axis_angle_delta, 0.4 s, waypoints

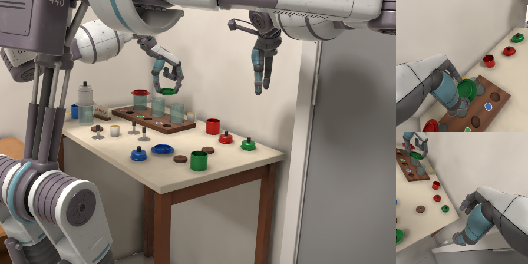R 586 -215 264, 0 0 -100, 96 28 0, 72, tips 22 12 153, 34 104 155, 10 104 154. L 790 259 153, -1 -1 -100, -80 60 0, 34, tips 21 -21 153, 21 -95 155, 9 -55 79. Base. Camera -803 -813 581, 82 48 -30, 51 -86 4

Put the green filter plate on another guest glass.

right position: 0.0 0.0 0.0; gripper: 7.2; thumb: 0.0 0.0 0.0; index: 0.0 0.0 0.0; middle: 0.0 0.0 0.0
left position: 3.9 6.8 -1.0; rotation: 0.13 -0.04 0.99 6.2; gripper: 1.9; thumb: 0.1 -1.1 -0.1; index: 0.1 1.2 -0.2; middle: 0.0 0.1 0.1
base: 0.0 0.0 0.0
